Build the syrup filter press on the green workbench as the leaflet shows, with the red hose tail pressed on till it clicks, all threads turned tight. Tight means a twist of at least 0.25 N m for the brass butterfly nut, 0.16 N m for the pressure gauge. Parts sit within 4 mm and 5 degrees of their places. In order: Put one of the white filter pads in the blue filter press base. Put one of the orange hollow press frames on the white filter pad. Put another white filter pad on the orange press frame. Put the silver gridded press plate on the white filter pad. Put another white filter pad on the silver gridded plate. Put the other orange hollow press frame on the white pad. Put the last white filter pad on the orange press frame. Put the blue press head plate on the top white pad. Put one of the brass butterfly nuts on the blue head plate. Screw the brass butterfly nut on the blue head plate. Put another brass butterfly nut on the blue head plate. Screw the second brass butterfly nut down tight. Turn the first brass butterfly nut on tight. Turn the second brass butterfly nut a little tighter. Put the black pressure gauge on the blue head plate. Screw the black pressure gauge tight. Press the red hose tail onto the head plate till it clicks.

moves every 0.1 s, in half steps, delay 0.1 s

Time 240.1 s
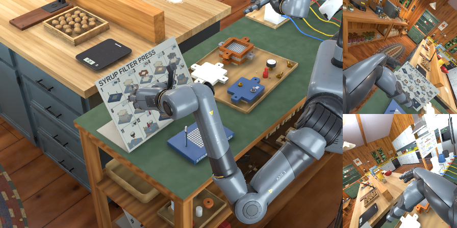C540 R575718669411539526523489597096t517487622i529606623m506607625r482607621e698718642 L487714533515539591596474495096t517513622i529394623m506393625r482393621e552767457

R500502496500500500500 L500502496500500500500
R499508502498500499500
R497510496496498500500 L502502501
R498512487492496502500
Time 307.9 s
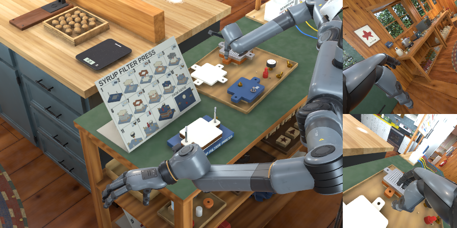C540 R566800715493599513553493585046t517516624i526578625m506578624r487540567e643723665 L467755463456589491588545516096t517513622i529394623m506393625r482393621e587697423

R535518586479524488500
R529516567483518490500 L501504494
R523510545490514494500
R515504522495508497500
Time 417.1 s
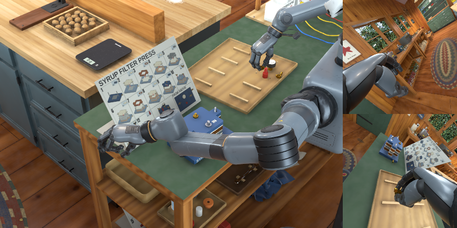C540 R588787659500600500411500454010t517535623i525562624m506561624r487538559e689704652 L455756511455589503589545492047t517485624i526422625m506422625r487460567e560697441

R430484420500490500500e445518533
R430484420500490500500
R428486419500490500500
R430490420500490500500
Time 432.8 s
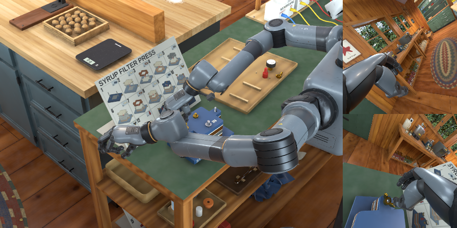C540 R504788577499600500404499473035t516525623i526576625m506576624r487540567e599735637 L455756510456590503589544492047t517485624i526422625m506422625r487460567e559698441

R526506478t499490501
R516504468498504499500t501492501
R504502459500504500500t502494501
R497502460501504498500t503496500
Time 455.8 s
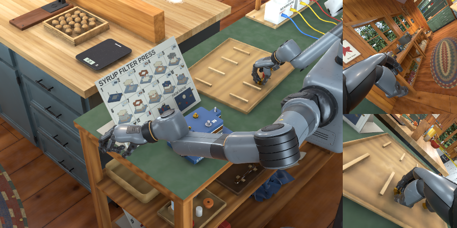C540 R595817676499600500424500565011t517533623i525561625m506560624r487539559e691720654 L456756511456590503589544492047t517485624i526422625m506422625r487460567e560696441

Rr500499500
hold
hold
hold
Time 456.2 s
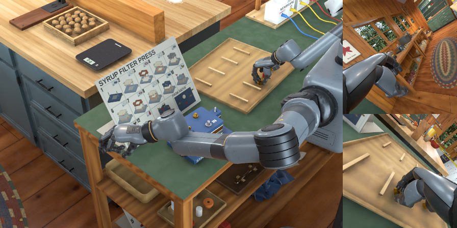C540 R595817676499600500424500565011t517533623i525561625m506559624r487538559e691720654 L456756511456590503589544492047t517485624i526422625m506422625r487460567e560696441

hold
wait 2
R500496496
R500492496
R502486497
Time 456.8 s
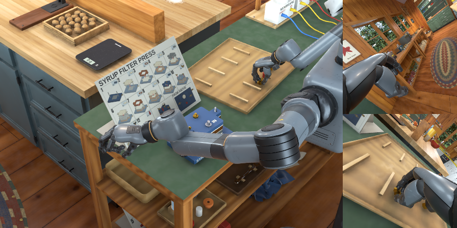C540 R595816676500600500424500565011t517533623i525561625m506559624r487538559e691719654 L456756511456590503589544491047t517485624i526422625m506422625r487460567e560696441

R503482495
R501472494
R497462494
R479452484499498497500
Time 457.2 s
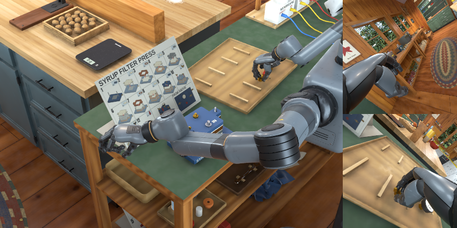C540 R595810676499600500424500565011t517533623i525561625m506559624r487538559e692714653 L456756511456590503589544491047t517485624i526422625m506422625r487460567e560696441

R459446470499496497500
R437450456500494500500
R424462447500492500500
R418468441500492500500
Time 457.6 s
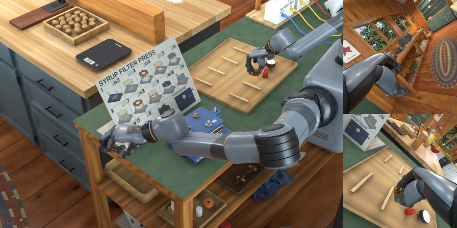C540 R582799668500600499421500562011t517533623i525561625m506559624r487538559e687718656 L456756511456590503589544492047t517485624i526422625m506422625r487460567e560696441

R419470437500492500500
R425472433501492498500e436542524
R427474430501492498500 L498504495
R428474424500494500500
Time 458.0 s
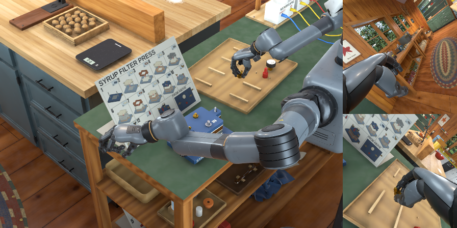C540 R565792654501600500418501557011t517533623i525561625m506559624r487538559e672729661 L456756511456590503589544491047t517485624i526422625m506422625r487460567e560697441

R433476419500494500500
R439478416502492501500
R445478414502492501500
R450480408500492500500e436514496
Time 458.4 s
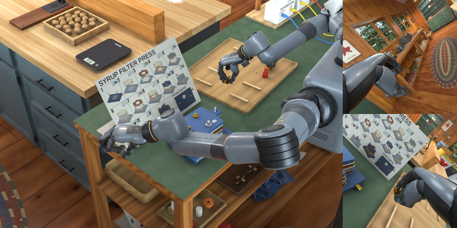C540 R552786636500600500415500553011t517533623i525561625m506559624r487538559e653738662 L456756511456590503589544492047t517485624i526422625m506422625r487460567e560697441

R455484404500492500500e438510493
R460486403500492500500e440510489
R463488402500492500500
R470490406500492500500
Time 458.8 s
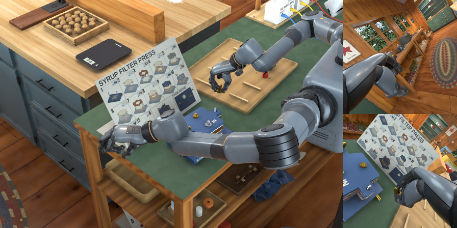C540 R542782613500600500412500547011t517533623i525561625m506559624r487538559e634741658 L456756511456590503589544492047t517485624i526422625m506422625r487460567e560697441

R475494413499492502500
R483498436500494500500
R490498456500496500500
R496500477
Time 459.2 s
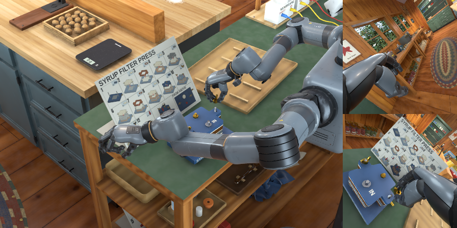C540 R539782601500600500410500543011t517533623i525561625m506559624r487538559e623744653 L456756510456590503589544492047t517485624i526422625m506422625r487460567e560697441

hold
hold
R504512497499500502500
R507522499
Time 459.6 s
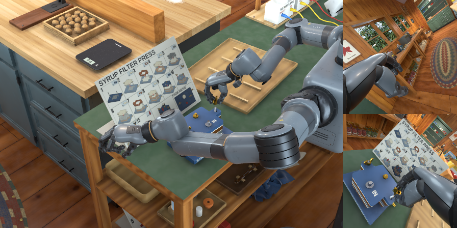C540 R539783601499600500410500543011t517533623i525561625m506559624r487538559e623745652 L456756511456590503589544491047t517485624i526422625m506422625r487460567e560697441

R505524498499500502500
R503522499
hold
R500506496
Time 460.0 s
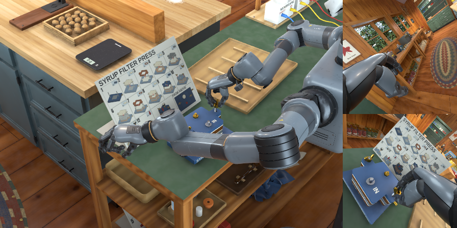C540 R540786601499600499410499543011t517533623i525561625m506559624r487538559e625747653 L456756511456590503589544491047t517485624i526422625m506422625r487460567e560697441

hold
hold
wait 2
R499504497
R499506497502500501500e526490515
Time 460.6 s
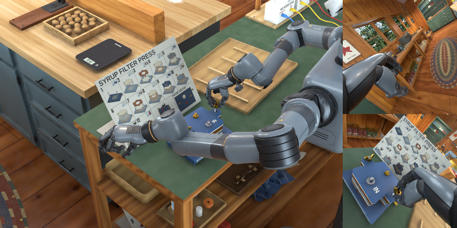C540 R540787601499600499410499543011t517533623i525561625m506559624r487538559e625747653 L456756511456590503589544492047t517485624i526422625m506422625r487460567e560697441

R499508497
R500500496 L503504495500500500500
hold
hold
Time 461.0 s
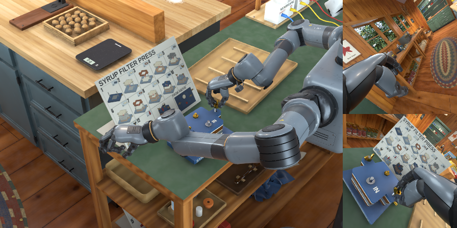C540 R540787601498600500410498543011t517533623i525561625m506559624r487538559e625746653 L456756510456590503589544491047t517485624i526422625m506422625r487460567e560696441

hold
hold
hold
R498500495
hold
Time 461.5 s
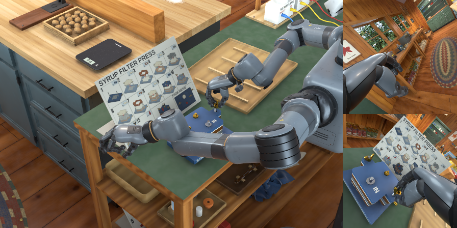C540 R540786601498600500410498543011t517533623i525561625m506559624r487538559e625746653 L456756510456590503589544491047t517485624i526422625m506422625r487460567e560696441

R500500496
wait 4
R498504495
R498506495
R500506496
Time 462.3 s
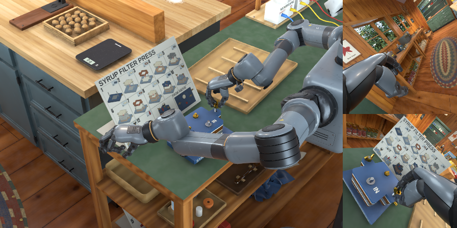C540 R540787601498600500410498543011t517533623i525561625m506559624r487538559e625746653 L456756510456590503589544491047t517485624i526422625m506422625r487460567e560696441

R500506496
hold
R499506497
hold
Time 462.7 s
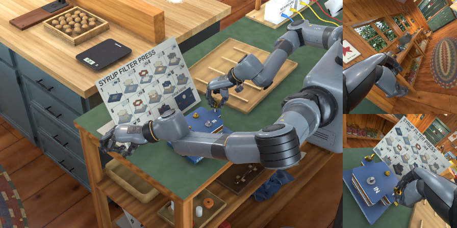C540 R540787601498600500410498543011t517533623i525561625m506559624r487538559e625746653 L457756510456590503589544491047t517485624i526422625m506422625r487460567e560696441

R500504496
R498502495
L497504496
R499502497
